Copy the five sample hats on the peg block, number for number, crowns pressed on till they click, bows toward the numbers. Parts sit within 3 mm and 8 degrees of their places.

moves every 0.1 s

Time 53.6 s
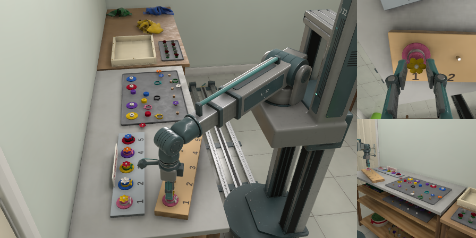C536 R494712439500600500511500599032e513653455

R500509500
R500507500
R500506500
R500505500
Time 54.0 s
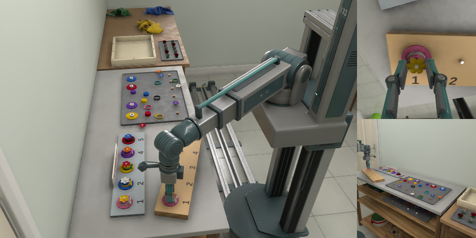C536 R494715439500600500511500599032e513655455

hold
hold
R500501500500499500510
hold
hold
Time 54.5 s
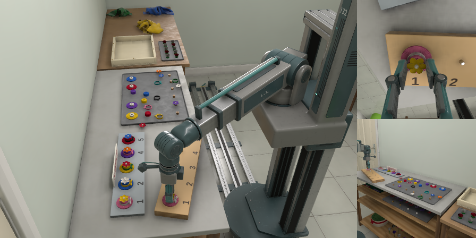C536 R494716439500600500511500599033e513656455

hold
hold
hold
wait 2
R501490500
